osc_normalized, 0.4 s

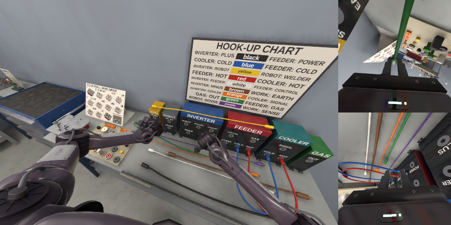R 550 -152 1014, 37 -54 -76, 88 46 10, 29. L 568 406 1038, 30 86 -40, -91 14 -38, 16. Base. Camera 136 27 1608, 71 24 -66, 32 -95 0

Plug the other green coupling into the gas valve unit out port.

[0.094, -0.146, -0.225, 0.007, 0.023, -0.366, 0.48, 0.151, 0.095, 0.161, 0.173, -0.116, -0.160, 1.00, 0.000, 0.000, 0.000]
